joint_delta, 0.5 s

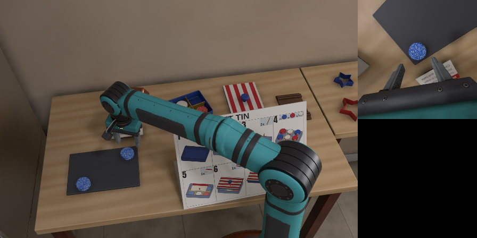R joints -57 0 101 -1 79 71, 388 500 69, 1 0 -100, 24 97 0, 64. Base. Camera -372 266 1088, 65 4 -76, 2 -100 -3

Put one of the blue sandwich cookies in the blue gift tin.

R489502503505498563500 B500500500
